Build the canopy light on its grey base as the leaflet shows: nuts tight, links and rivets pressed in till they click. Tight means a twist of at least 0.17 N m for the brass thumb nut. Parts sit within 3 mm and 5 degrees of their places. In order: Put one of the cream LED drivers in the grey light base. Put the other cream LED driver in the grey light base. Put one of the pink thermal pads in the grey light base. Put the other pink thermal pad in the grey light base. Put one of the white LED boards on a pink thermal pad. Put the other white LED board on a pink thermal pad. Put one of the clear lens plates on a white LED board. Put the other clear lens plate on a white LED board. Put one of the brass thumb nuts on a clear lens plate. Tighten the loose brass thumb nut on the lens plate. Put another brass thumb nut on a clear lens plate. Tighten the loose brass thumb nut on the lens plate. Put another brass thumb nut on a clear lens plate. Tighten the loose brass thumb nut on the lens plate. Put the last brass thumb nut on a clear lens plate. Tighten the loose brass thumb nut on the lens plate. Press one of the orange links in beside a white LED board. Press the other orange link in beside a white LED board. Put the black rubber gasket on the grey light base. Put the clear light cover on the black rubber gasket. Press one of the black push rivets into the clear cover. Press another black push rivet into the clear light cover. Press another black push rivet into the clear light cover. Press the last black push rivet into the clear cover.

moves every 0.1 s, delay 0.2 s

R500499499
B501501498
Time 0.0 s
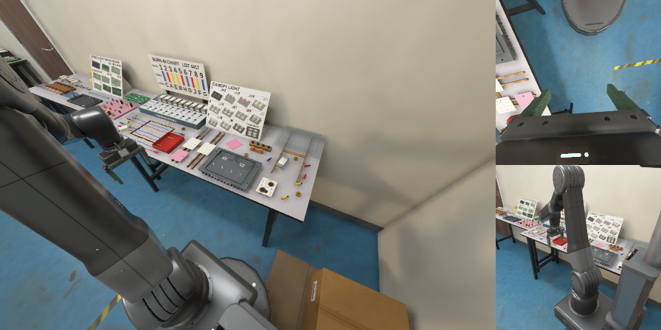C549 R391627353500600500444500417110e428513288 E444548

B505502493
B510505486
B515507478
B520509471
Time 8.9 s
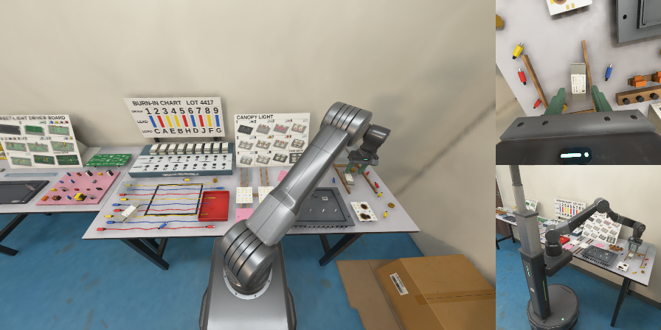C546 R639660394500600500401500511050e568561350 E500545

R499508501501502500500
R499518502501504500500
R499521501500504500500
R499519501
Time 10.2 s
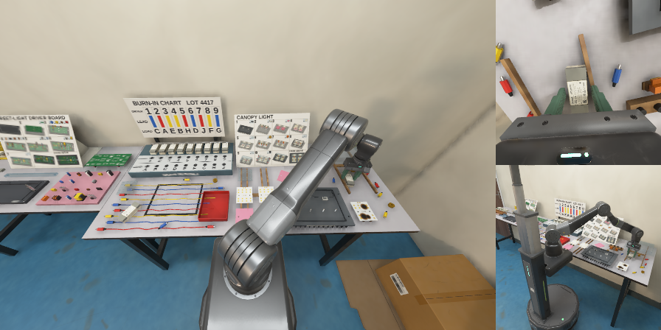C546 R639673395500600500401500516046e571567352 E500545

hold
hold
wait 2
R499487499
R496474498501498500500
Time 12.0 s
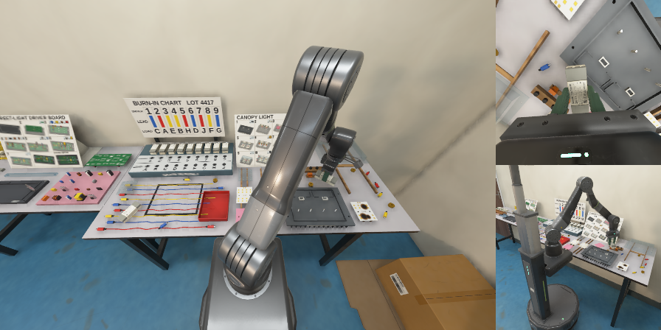C546 R589650375507600506448509415034e535524332 E500545

R454504483502470499500
R460507484501473499500
R473512489501482500500
R485515494501491500500
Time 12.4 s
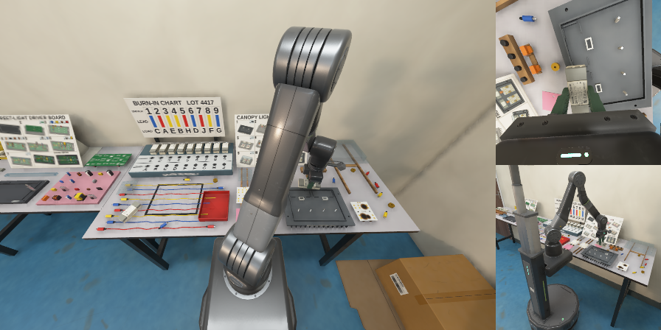C546 R569653368506599512492512401034e526518326 E500545

R494510498500496500500
R498502499
hold
hold
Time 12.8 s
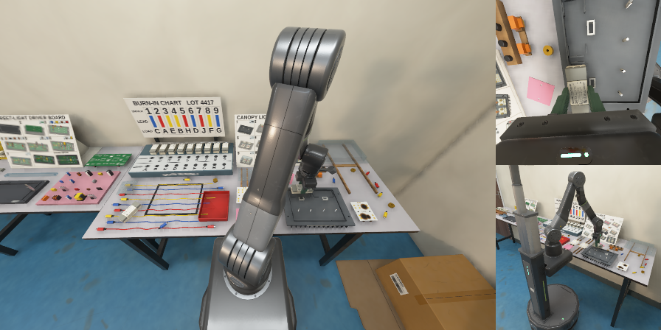C546 R565657366505599512501512401034e526519328 E500545

hold
hold
R500500500
hold
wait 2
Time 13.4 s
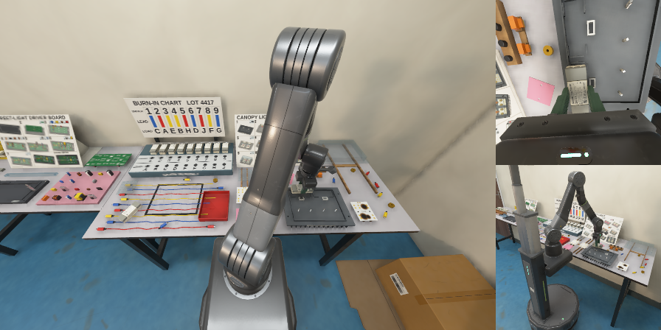C546 R565657367505599512500512401034e526519329 E500545

R499505499
R500511500
R500512500
R500511500
R499507499
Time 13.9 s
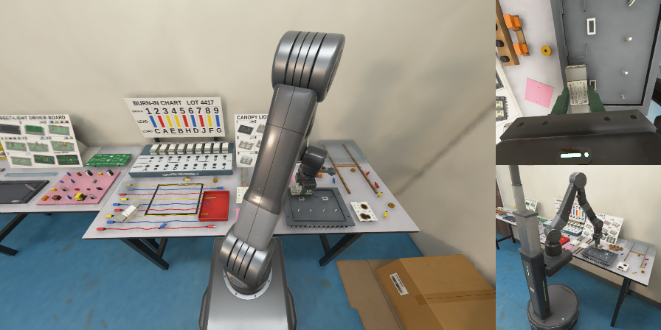C546 R565662367505599512500512401034e528521332 E500545

R499504499
hold
hold
R499499499
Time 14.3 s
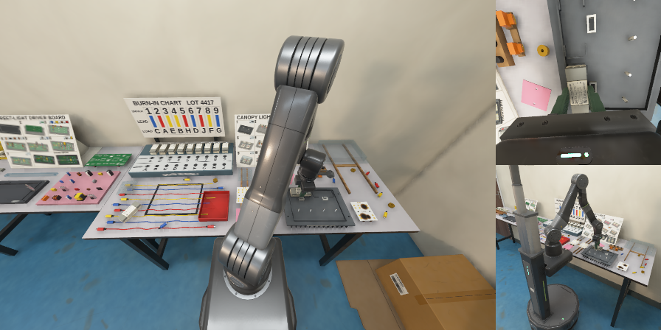C546 R565663367505599512500512401034e529523334 E500545

R498499498
R498500498497500502500
R498501499493500503500
R499502499492500503500
R499502499493500502500
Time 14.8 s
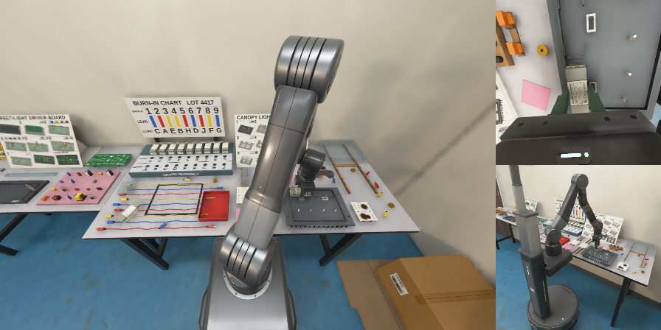C546 R565664367503600509500509400034e529523335 E500545

R500502500495499501500
R500502500
R500501500500500500500
hold
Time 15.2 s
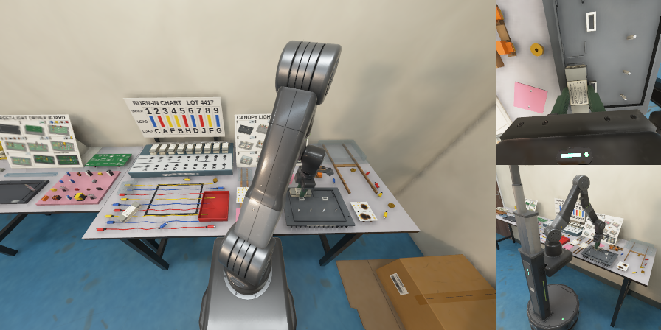C546 R565665367500600500500500400034e530525338 E500545

hold
R499501500500500500511
hold
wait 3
R500499499
